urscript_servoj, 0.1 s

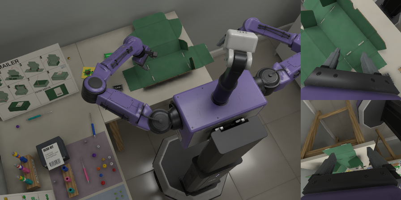R joints 89 86 73 114 -43 -71 -51, 410 -290 880, 0 56 -83, -100 7 5, 94. L joints 107 48 60 106 -47 -66 102, 478 127 913, -5 -37 -93, -62 74 -26, 64. Torso joints 746. Base. Camera -304 433 2321, 37 -15 -91, -37 -93 0
servoj([1.5534, 1.5046, 1.2699, 1.9844, -0.7566, -1.2441, -0.8847]) # right
rq_move(1) # right
servoj([1.8749, 0.8358, 1.0536, 1.8520, -0.8217, -1.1511, 1.7734]) # left
rq_move(81) # left
set_torso([0.746])
set_base([0.000, 0.000, 0.0000])

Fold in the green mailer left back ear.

servoj([1.4880, 1.4750, 1.2230, 1.9540, -0.7872, -1.1354, -1.0754]) # right
servoj([1.7758, 0.9032, 1.0874, 1.6135, -0.4748, -1.2276, 1.8086]) # left
rq_move(97) # left
set_torso([0.747])
set_base([0.000, 0.000, 0.0003])
